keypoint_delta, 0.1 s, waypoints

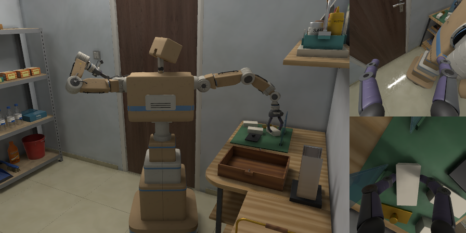R 696 730 1801, 4 98 -19, -98 0 -19, 47, tips 0 -32 146, 0 32 146. L -461 397 1961, 71 60 37, 50 -7 -86, 126, tips 0 75 146, 0 -74 147. Base. Camera 1554, 0 33 95, 100 1 0

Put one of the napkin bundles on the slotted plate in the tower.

R500463500485501497515501503t500509498i500487497 L499500500501500500501500500
